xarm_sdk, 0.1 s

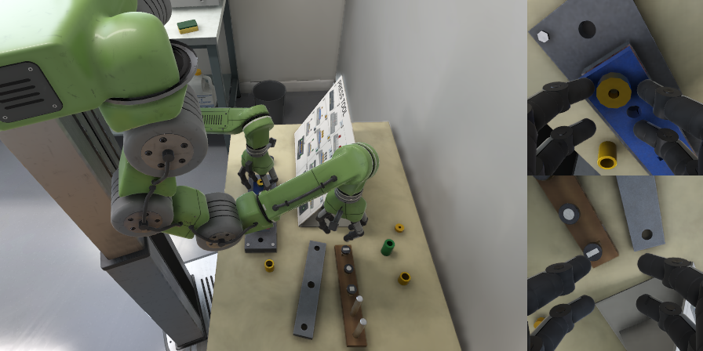R 409 -220 151, 0 0 -100, -69 73 0, 35, tips 18 -26 146, 18 25 146, -18 25 146, -18 -26 147. L 270 43 79, -6 -4 -100, 59 -81 0, 32, tips 18 24 147, 18 -24 147, -18 -23 147, -18 24 146. Base. Camera 113 -603 927, 17 62 -77, 94 -32 -5
right.set_servo_cartesian([408.6, -220.0, 151.0, 179.8, -0.2, -136.5])
right.set_gripper_position(234)
right.move_thumb(18.2, -25.5, 146.1)
right.move_index(18.4, 25.2, 146.4)
right.move_middle(-18.4, 25.0, 146.3)
right.move_ring(-18.4, -25.5, 146.8)
left.set_servo_cartesian([269.8, 43.1, 78.5, 180.0, 4.0, 35.8])
left.set_gripper_position(215)
left.move_thumb(18.3, 24.0, 146.6)
left.move_index(18.4, -23.9, 146.8)
left.move_middle(-18.4, -23.4, 146.5)
left.move_ring(-18.4, 23.6, 146.5)
base.move(0.0, 0.0, 0.0)

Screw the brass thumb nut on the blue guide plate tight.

right.set_servo_cartesian([408.7, -219.9, 150.9, 179.8, -0.2, -136.5])
right.set_gripper_position(233)
right.move_thumb(18.2, -25.6, 146.1)
right.move_index(18.4, 25.3, 146.3)
right.move_middle(-18.4, 25.1, 146.3)
right.move_ring(-18.4, -25.0, 146.0)
left.set_servo_cartesian([276.7, 37.4, 79.1, 180.0, 4.1, 64.8])
left.move_thumb(18.3, 23.9, 146.6)
left.move_index(18.4, -24.4, 146.7)
left.move_middle(-18.4, -23.8, 146.6)
left.move_ring(-18.4, 23.2, 146.7)
